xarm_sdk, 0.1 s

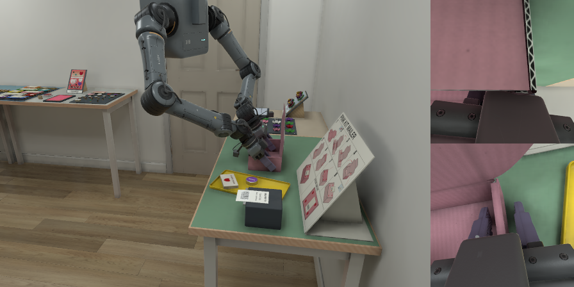R 510 -126 29, 66 20 -73, 29 -96 0, 35. L 447 76 31, 57 28 -77, -28 95 13, 32. Base. Camera 846 -1294 605, -42 83 -37, 89 45 -1
right.set_servo_cartesian([510.4, -126.4, 29.2, 179.8, -43.5, 17.2])
right.set_gripper_position(319)
left.set_servo_cartesian([447.4, 76.1, 31.3, 170.3, 38.4, -169.6])
left.set_gripper_position(289)
base.move(0.0, 0.0, 0.0)

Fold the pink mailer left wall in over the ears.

right.set_servo_cartesian([504.8, -129.7, 62.1, 180.0, -44.1, 17.2])
left.set_servo_cartesian([445.7, 76.8, 59.0, 176.9, 41.8, -164.8])
left.set_gripper_position(361)
